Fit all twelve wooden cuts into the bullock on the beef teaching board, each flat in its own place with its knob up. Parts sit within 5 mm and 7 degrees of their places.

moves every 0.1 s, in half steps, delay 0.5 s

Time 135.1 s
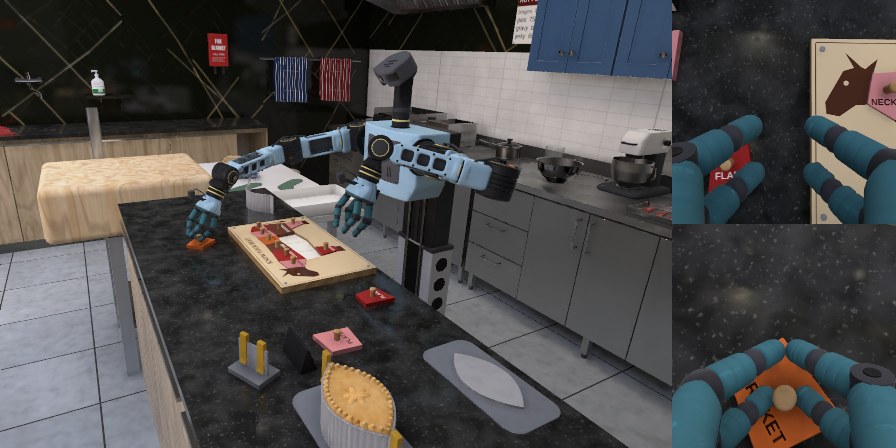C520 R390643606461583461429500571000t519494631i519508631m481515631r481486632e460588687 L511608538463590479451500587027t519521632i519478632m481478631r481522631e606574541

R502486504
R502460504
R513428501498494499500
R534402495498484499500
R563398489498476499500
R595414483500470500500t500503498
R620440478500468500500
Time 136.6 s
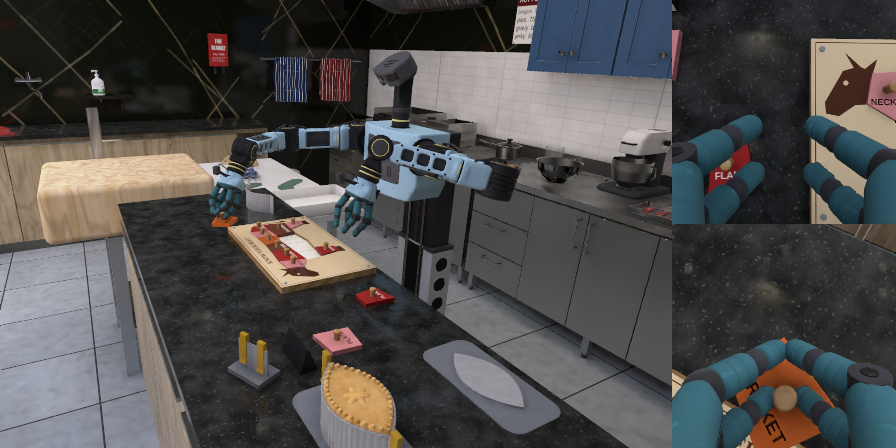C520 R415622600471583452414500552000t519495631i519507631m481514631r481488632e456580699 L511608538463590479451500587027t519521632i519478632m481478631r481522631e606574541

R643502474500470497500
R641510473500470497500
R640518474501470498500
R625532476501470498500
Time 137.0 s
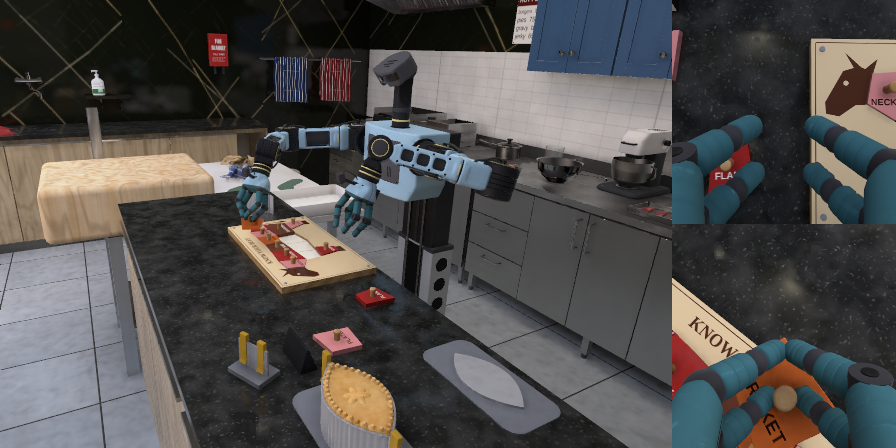C520 R436621595478583448407500538000t519494631i519507631m481514631r481488632e456580700 L511608538463590479451500587027t519521632i519478632m481478631r481522631e606574541

R600552484501474498500e512520462
R565562490498480499500
R534558498498488499500i500497498
R513542501
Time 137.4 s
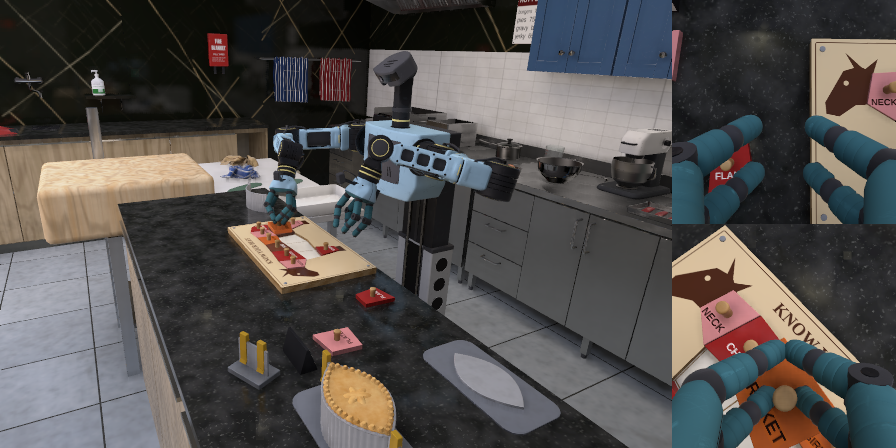C520 R463622589489583445402500519000t519494631i519507631m481514631r481488632e457580695 L511608538463590479451500587027t519521632i519478632m481478631r481522631e606574541

R505524504
hold
hold
Rt500502499
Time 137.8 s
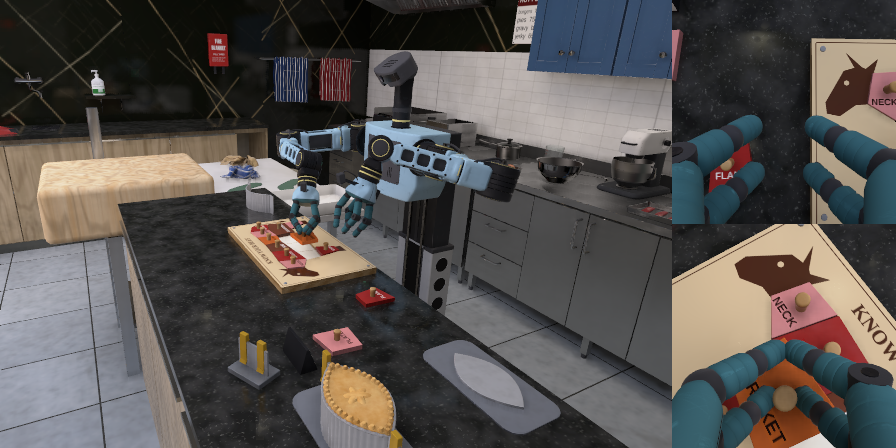C520 R480628585497584445400500505000t519494631i519507631m481514631r481488632e459583688 L511608538463590479451500587027t519521632i519478632m481478631r481522631e606574541

hold
hold
hold
R500498503
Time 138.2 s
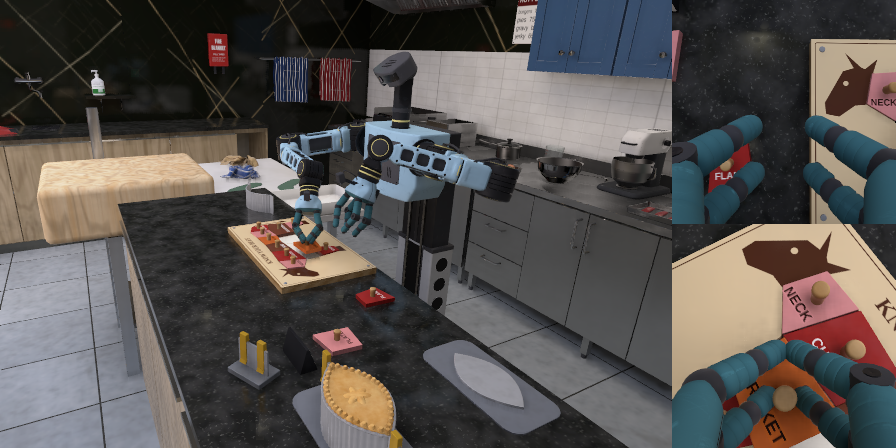C520 R483635584500583445400500501000t519495631i519508630m481514631r481488632e459586688 L511608538463590479451500587027t519521632i519478632m481478631r481522631e606574541

hold
R500498503
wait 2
R499506502501498498500
R498512499
R498518499501498498500
R502518501501498498500
R500516503
R500514503
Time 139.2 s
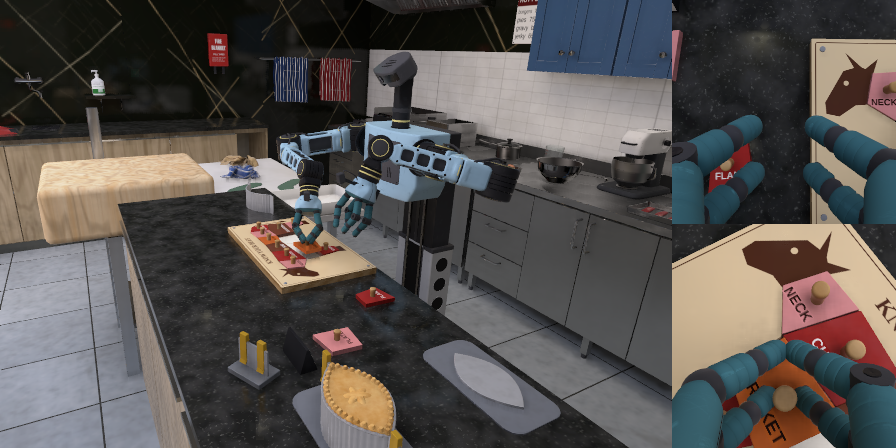C520 R483635584500583445400501501000t519495631i519508630m481514631r481488632e459586688 L511608538463590479451500587027t519521632i519478632m481478631r481522631e606574541

R504510498
R508508494500502500500
R508506494t500501499
hold
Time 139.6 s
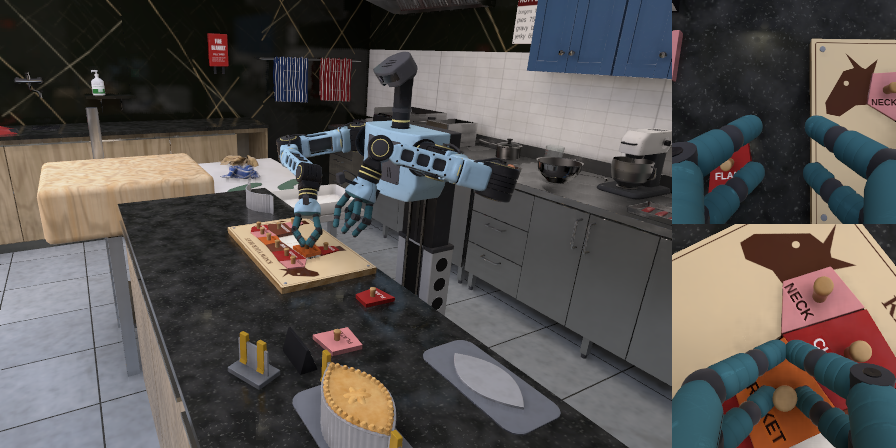C520 R482638584501584446400502500000t519495631i519508630m481514631r481488632e460587687 L511608538463590479451500587027t519521632i519478632m481478631r481522631e606574541

R502502501
Rt500502499
hold
hold
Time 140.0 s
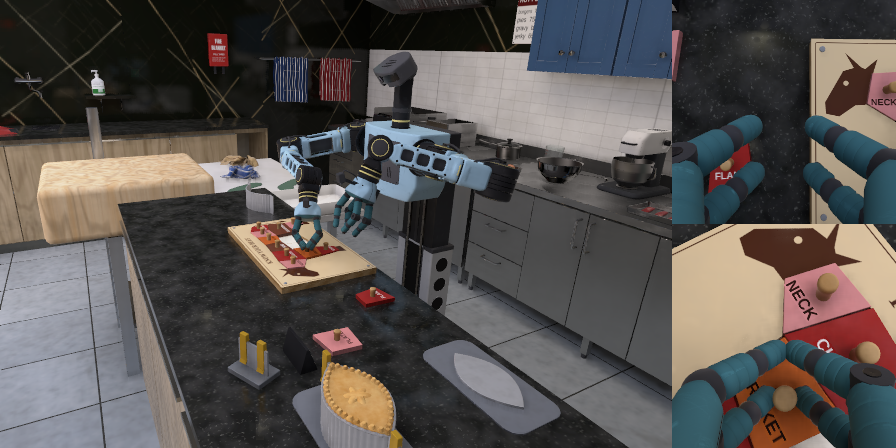C520 R483640583501584446400502500000t519495631i519508630m481514631r481488632e460588686 L511608538463590479451500587027t519521632i519478632m481478631r481522631e606574541

Rt500500499i500498499m500495498r500505497
Rt500494500i500505500m500500499r500500498
Rt500487501i500512501m500505500r500494500
Rt500486501i500513501m500506500r500493500
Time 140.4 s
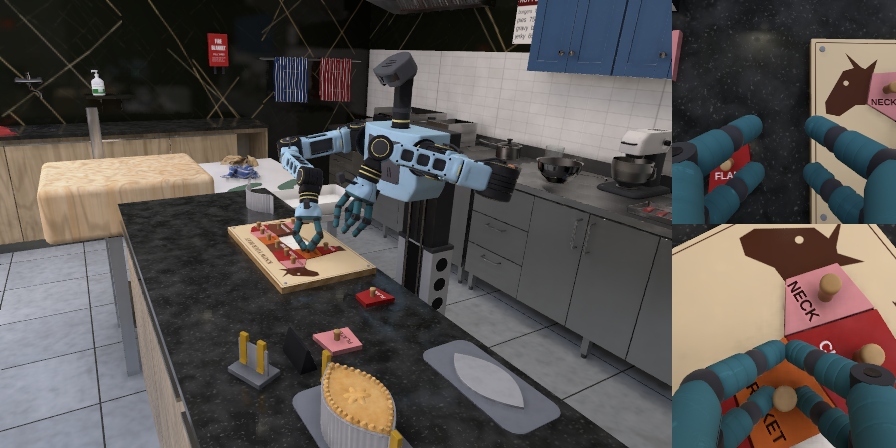C520 R483641582501584446400502500000t519494630i519508630m481514631r481488632e460588685 L511608538463590479451500587027t519521632i519478632m481478631r481522631e606574541

Rm500506500r500493500
Rm500503500r500496500
Rt500499500
hold
Rt500501500i500499500
hold
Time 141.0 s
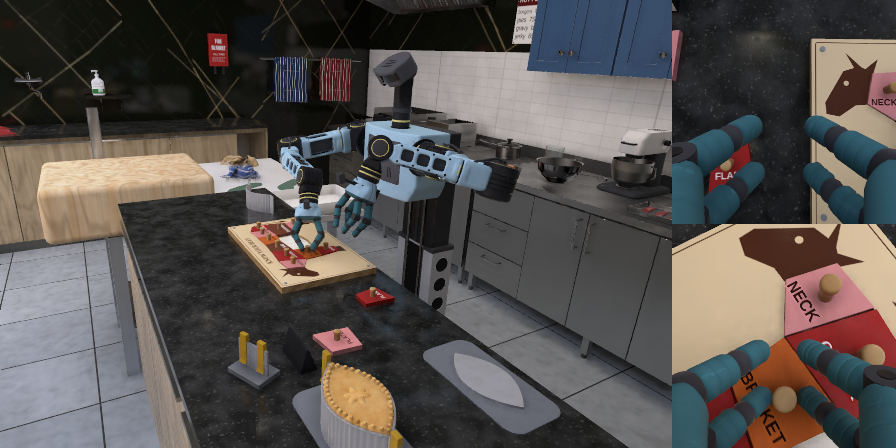C520 R483641582501584446400502500020t519481631i519518631m481518631r481482631e460588685 L511608538463590479451500587027t519521632i519478632m481478631r481522631e606574541

hold
R502474504 L499504480500498500500
R499446507500502500500 L497512455500496500500
R490416523502510501500 L493522420499494502500
R477402544503522500500 L492528397499492502500
R462410573504530501500 L491532380497490503500
R449428597506536500500 L489532376497488503500
R441450613506536500500 L491532374497488503500
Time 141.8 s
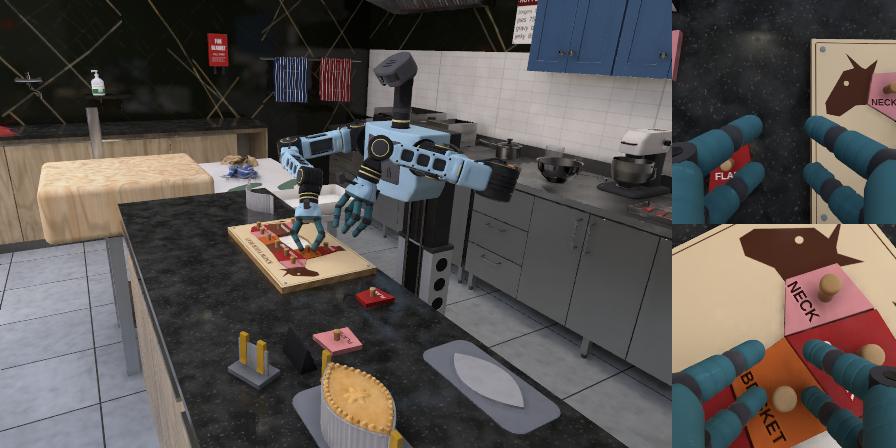C520 R483640582501584446400502500024t519480631i519520631m481520631r481480631e460588685 L511608538463590479451500587027t519521632i519478632m481478631r481522631e606574541

R436464622506536500500 L489532376496490502500
R434474623506536500500 L491532374495490503500e458496490
R434478623506536500500 L491534374495490503500e451494489
R436480625507536498500 L492538376495488503500
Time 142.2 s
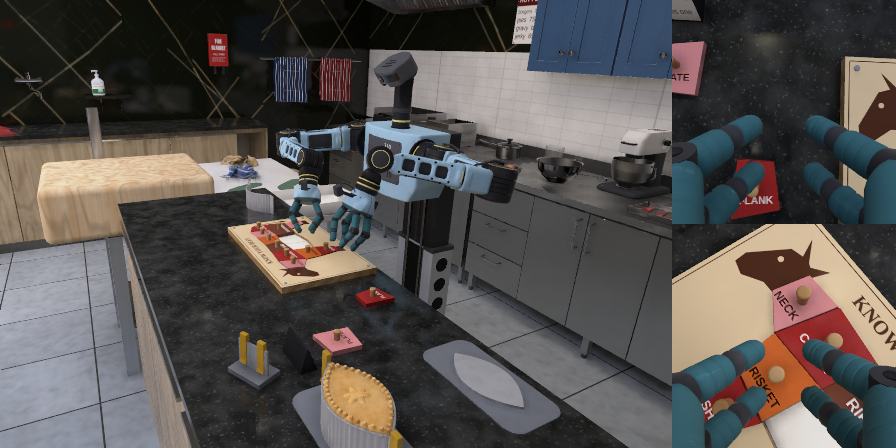C520 R480625588496585447401501510024t519480631i519520631m481520631r481480631e458581691 L509613522463590478448499585027t519521632i519478632m481478631r481522631e605575540

R434482626507536498500 L491544380495488503500
R434482626507536498500 L493550396495490503500
R434482626507538498500 L493552414495490503500
R434482626505538497500 L496548444
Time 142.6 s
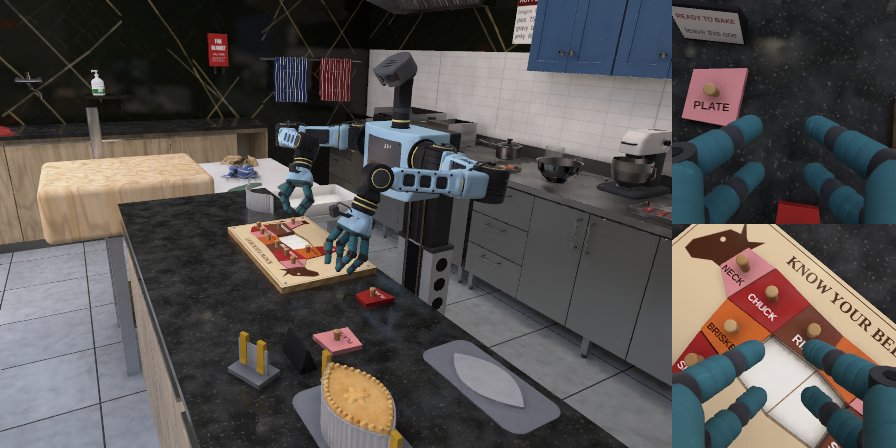C520 R469618608485586451405501531024t519480631i519520631m481520631r481480631e456577708 L507619500464590476443499582027t519521632i519478632m481478631r481522631e599575538

R434482626505536497500e548490600 L499542467496494502500
R434482626505536497500 L501526487
R434482626505536497500
R436482625505536497500
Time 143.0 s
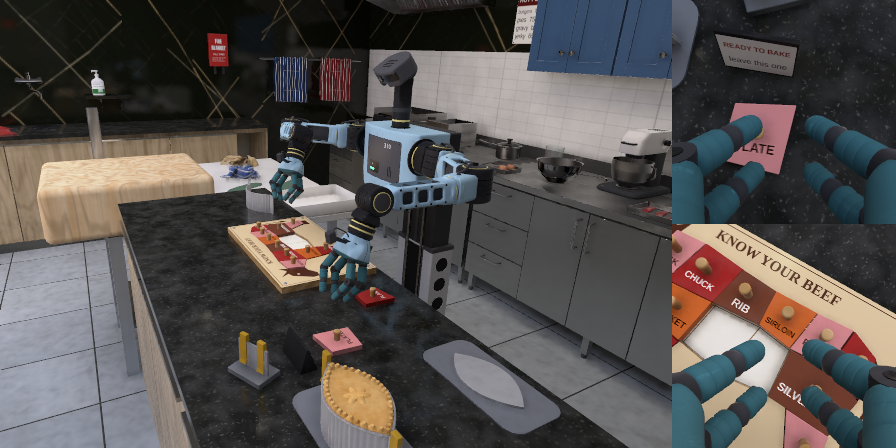C520 R458615628476587457413501550024t519480631i519520631m481520631r481480631e458575727 L505626479464589473438499578027t519521632i519478632m481478631r481522631e589575537

R436482625505536497500
R442484614505534497500
R448484601504530498500
R461488580504524498500
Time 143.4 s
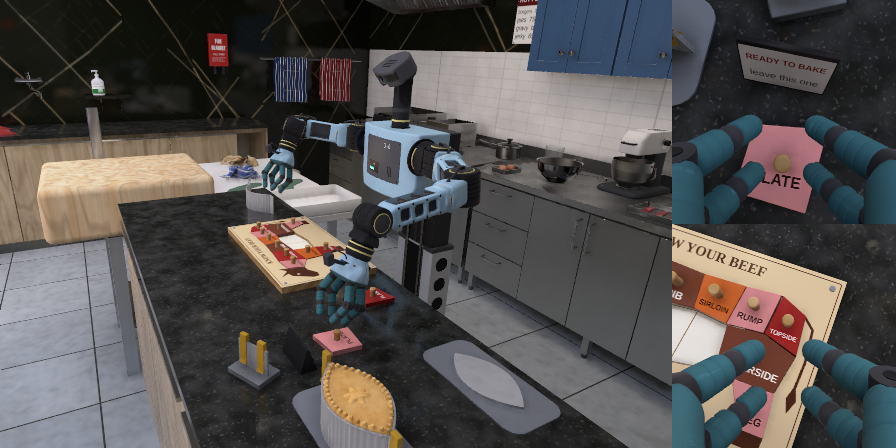C520 R447612649469588465426501567024t519480631i519520631m481520631r481480631e467574745 L504634471465589470435500576027t519521632i519478632m481478631r481522631e583578536

R471492560503518500500
R484496536
R493498517
hold
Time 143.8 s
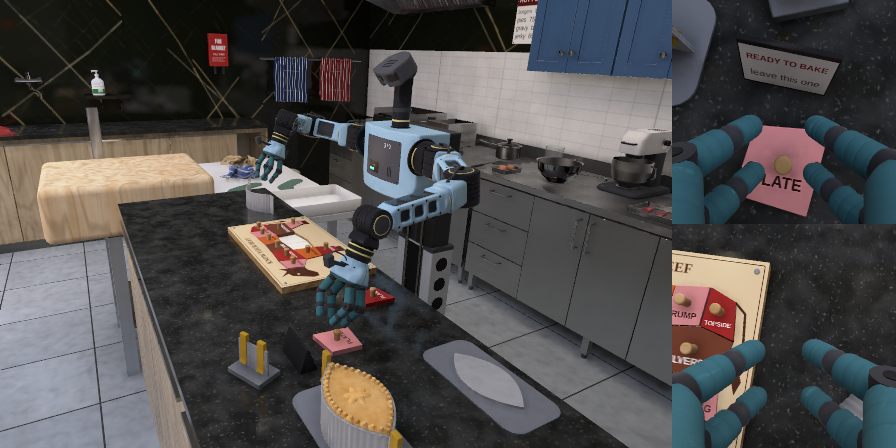C520 R437609670465590473441501580024t519480631i519520631m481520631r481480631e476575757 L504634471465588470435500576027t519521632i519478632m481478631r481522631e583578536

hold
hold
hold
hold
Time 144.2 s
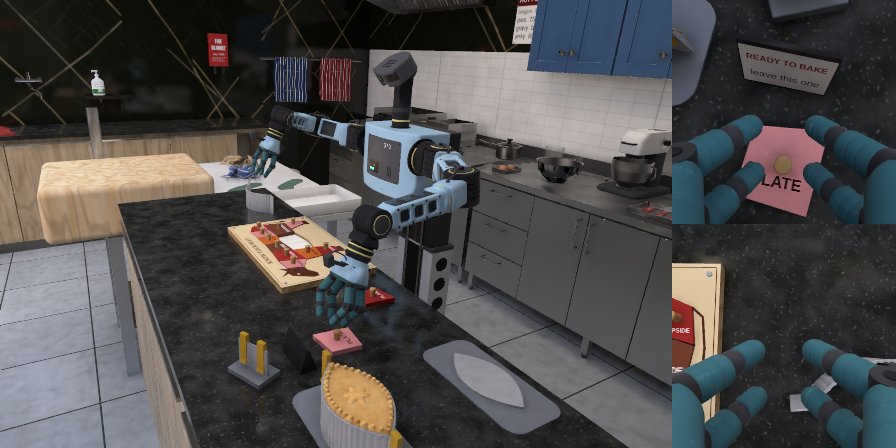C520 R431607681463590478450500587024t519480631i519520631m481520631r481480631e481575762 L504634471465588469435500576027t519521632i519478632m481478631r481522631e583578536

R503500500
hold
L502500501
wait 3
L502520501
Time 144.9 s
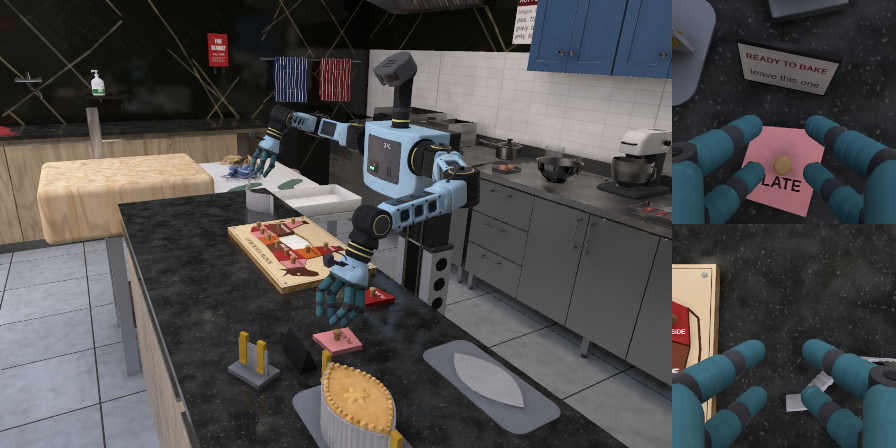C520 R431607682463590479451500587024t519480631i519520631m481520631r481480631e482575762 L504634471465588469435500576027t519521632i519478632m481478631r481522631e583578536

L503540500t500498499i500502499m500502499r500499499
L503550500m500502500r500498500
L502544501t500494500i500506500m500505500r500495500
L503530503i500505500
L503518503t500495500i500505500m500505500r500496500
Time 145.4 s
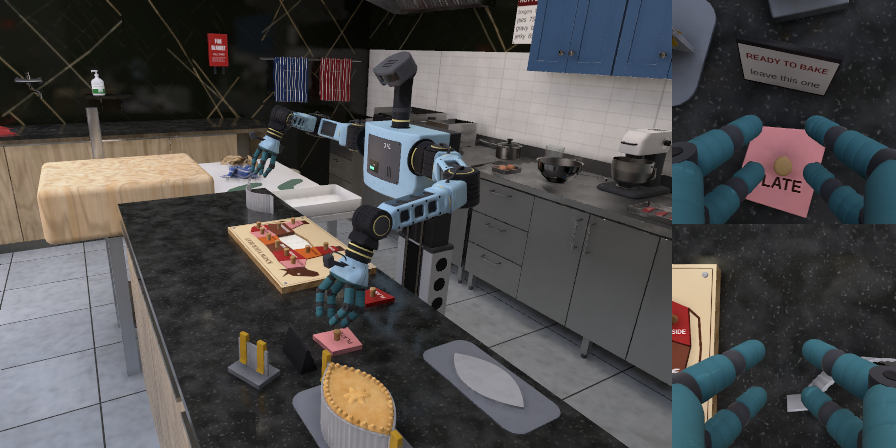C520 R431607681463590479451500587024t519480631i519520631m481520631r481480631e481575762 L504634471465588469435500576027t519521632i519478632m481478631r481522631e583578536

Lt500494500i500505500m500505500r500495500
Lt500495500i500505500m500505500
Lt500495500i500505500m500505500r500496500
Lt500495500i500505500m500505500r500495500
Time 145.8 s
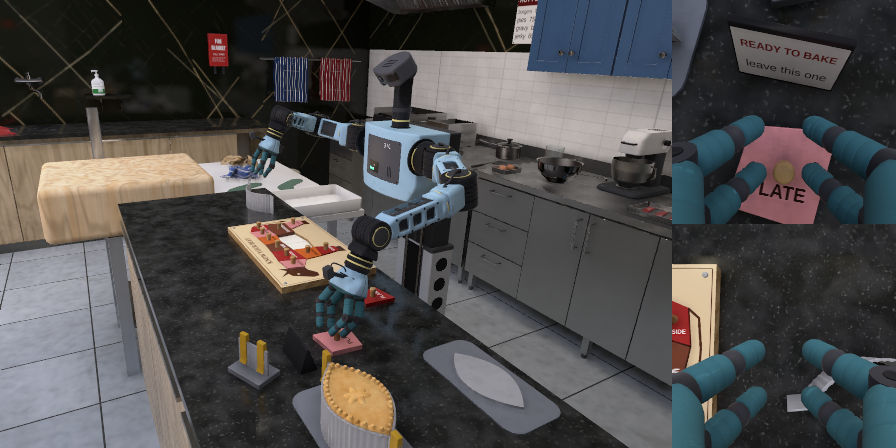C520 R431607681463590479451500587024t519480631i519520631m481520631r481480631e481575762 L504641471465588470435500576024t519520631i519479631m481480631r481521631e582580536

Lt500495500i500505500m500500499r500501500
Lt500495500i500505500m500500499r500501500
Li500505500
Lt500498499i500502499m500504499r500496499
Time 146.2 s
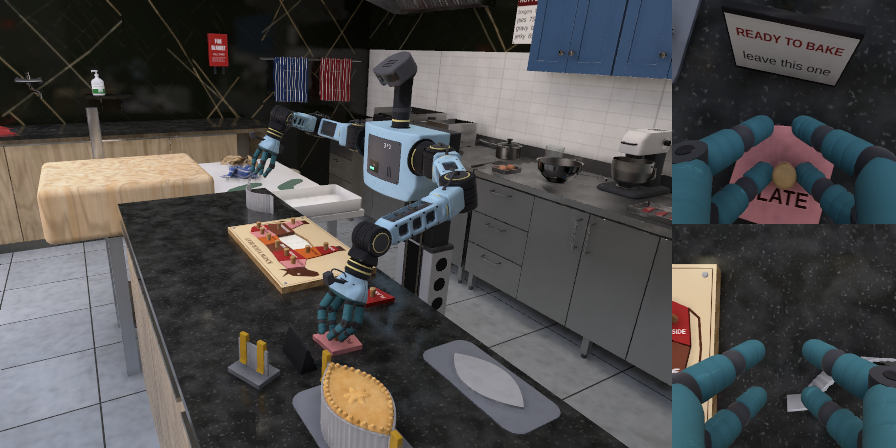C520 R431607681463590479451500587024t519480631i519520631m481520631r481480631e481575762 L504644471465588469435500576009t519512631i519486631m481486631r481515631e581581536

Lt500497498i500504498m500507498r500493498
Li500504497
Lt500496499i500505498m500507498r500493498
Lt500497499
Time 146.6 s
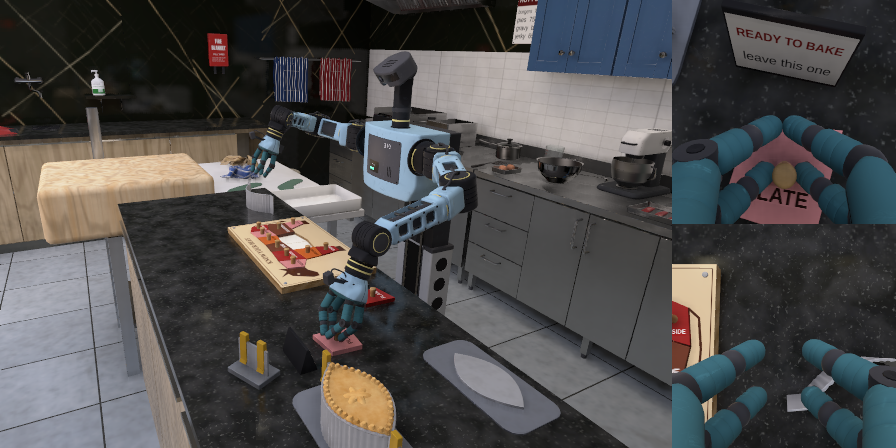C520 R431607681463590479451500587024t519480631i519520631m481520631r481480631e481575762 L504644471465588469435500576000t519507631i519491631m481486632r481515632e581581536

L502484501
L502462501m500506498
L499430510
L495406527
L486398555
L480412583
L473436609
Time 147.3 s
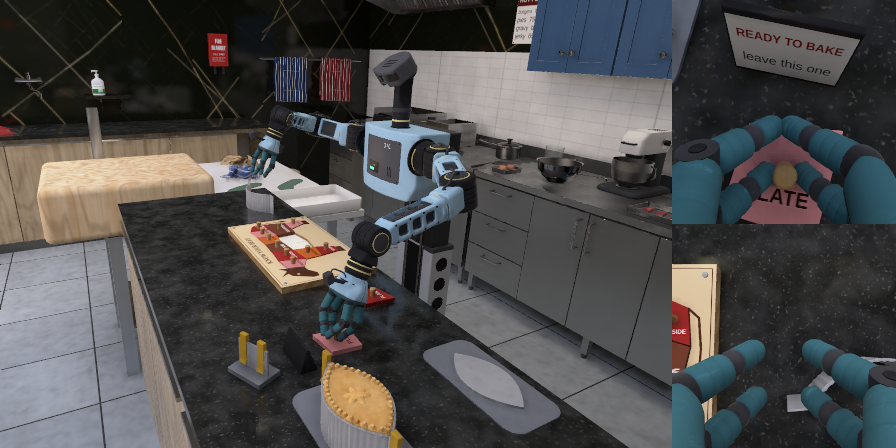C520 R431607681463590479451500587024t519480631i519520631m481520631r481480631e481575762 L504644471465588469435500576000t519505631i519492631m481488631r481514631e581581536

L468460624503502500500e523482504
L467478631
L466490633i500504498
L467496634
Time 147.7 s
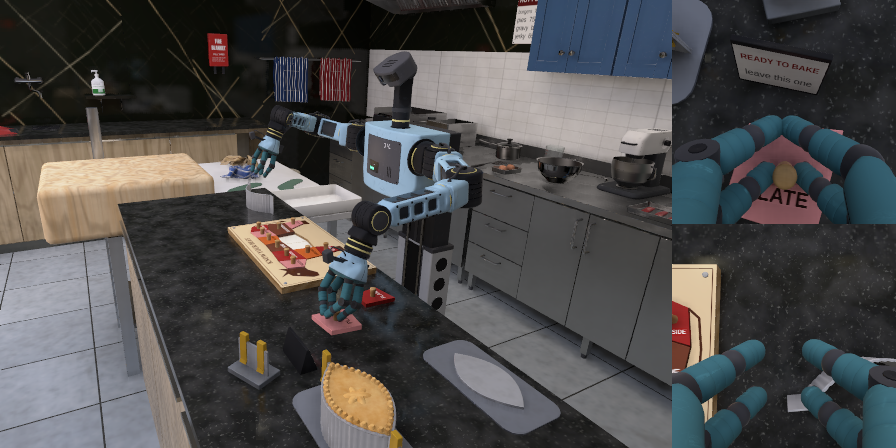C520 R431607681463590479451500587024t519480631i519520631m481520631r481480631e481575762 L503631474464588469435500576000t519505631i519492631m481488631r481514631e585577536

L466498635
L466500635t500498499
L466500635501502498500
L466502635
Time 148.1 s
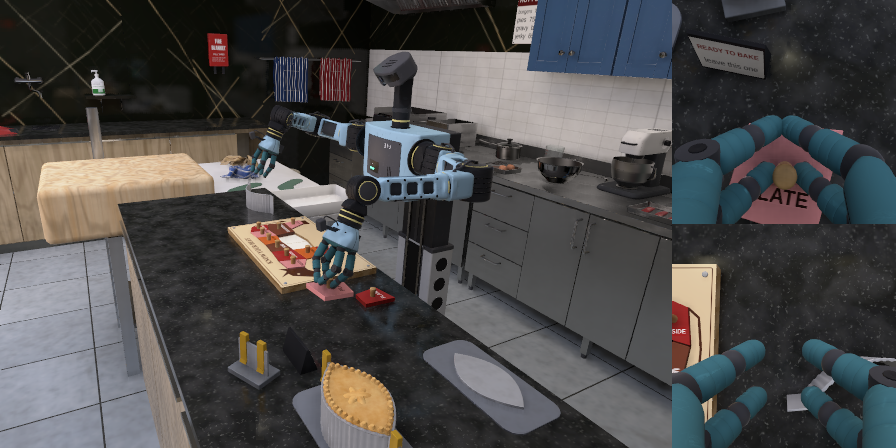C520 R431607681463590479451500587024t519480631i519520631m481520631r481480631e481575761 L499622490464588469435500576000t519505631i519492631m481488631r481514631e590574537

L465500634
L466500633e439486500
L466498633e431480503
L467498634
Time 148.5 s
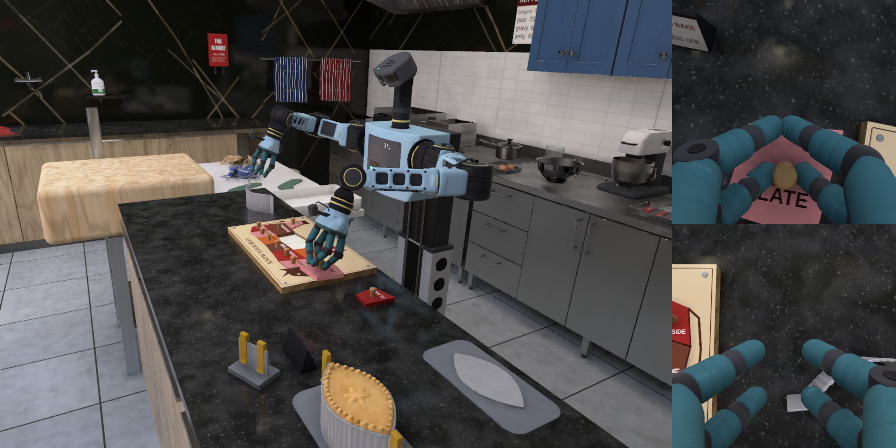C520 R431607681463590479451500587024t519480631i519520631m481520631r481480631e481575761 L493621515464588469435500576000t519505631i519492631m481488631r481514631e589573537

L467500634
L467500631
L467500631501502498500
L467500631
